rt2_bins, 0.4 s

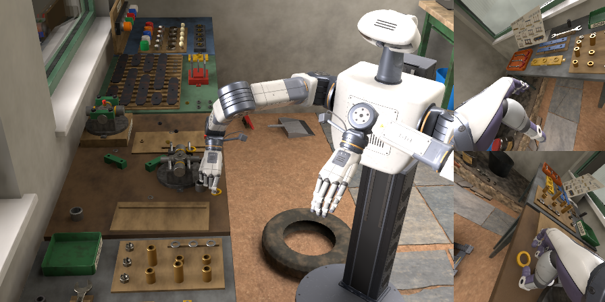R 348 -434 20, 0 0 -100, 83 56 0, 29, tips 16 17 107, 16 77 107, 6 43 74, -10 40 66, -21 39 60. L 476 74 302, 0 0 -100, -100 0 0, 96, tips 15 12 123, 21 -106 124, 4 -106 125, -13 -107 122, -28 -104 102. Base. Camera 1435 559 1085, -64 -56 -52, -66 75 1

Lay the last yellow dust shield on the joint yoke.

0 129 127 111 129 127 128 179 128 128 128 128 128 128 128 128 128 128 128 128 128 128 128 128 128 128 128 128 128 0 128 128 128 128 128 128 128 128 128 128 128 128 128 128 128 128 128 128
